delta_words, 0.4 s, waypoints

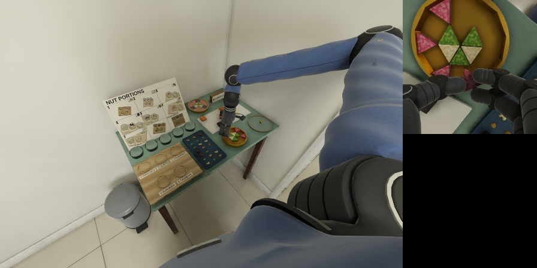R 147 691 640, 1 100 1, -41 1 -91, 7, tips 0 -17 159, 15 13 161, -15 12 161. Base. Camera 1539, 0 74 67, 100 0 0

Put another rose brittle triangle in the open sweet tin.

R left 4 down 8 near 10 tipaway 0 close 6t500503498i500497498m500498499 B500500500
